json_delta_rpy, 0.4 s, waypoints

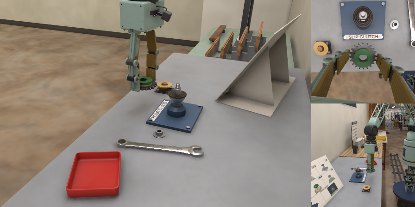R 559 664 109, 1 0 -100, -18 -98 0, 86. Camera 874 -124 457, -29 84 -46, 94 33 2

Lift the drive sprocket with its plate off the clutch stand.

{"arm": {"position": {"x": -13.4, "y": 0.4, "z": -59.9}, "rotation": {"roll": 0.1, "pitch": 0.2, "yaw": 0.0}, "grip": 0.43}}
